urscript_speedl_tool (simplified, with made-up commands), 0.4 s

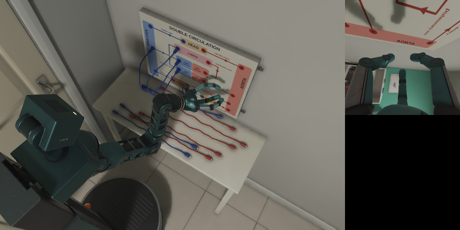R 172 929 626, 98 -8 20, -1 -95 -32, 42, tips 0 -29 153, 25 15 153, -25 15 152. Base. Camera 1262, -2 87 50, 100 2 0

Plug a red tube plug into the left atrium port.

speedl(in_tool([-0.062, -0.095, 0.035, 0.18, 0.21, -1.08]), a=5)
rq_move(183)
set_thumb([0.000, 0.000, 0.000])
set_index([0.000, 0.000, 0.000])
set_middle([0.000, 0.000, 0.000])
set_base([0.000, 0.000, 0.000])
